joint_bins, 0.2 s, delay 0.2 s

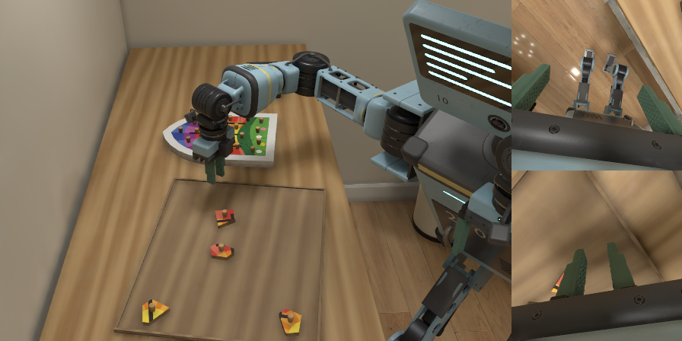R joints 126 101 -88 105 -89 95 77, 349 -593 64, 1 0 -100, -96 -29 -1, 27. L joints 140 27 -60 114 -58 116 -81, 350 107 289, 0 0 -100, 0 -100 0, 110. Torso joints 330. Base. Camera 1004 322 915, -52 -61 -60, -76 66 -1

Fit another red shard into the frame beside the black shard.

124 117 129 136 128 123 174 63 128 128 128 128 128 128 128 255 128 128 128 128
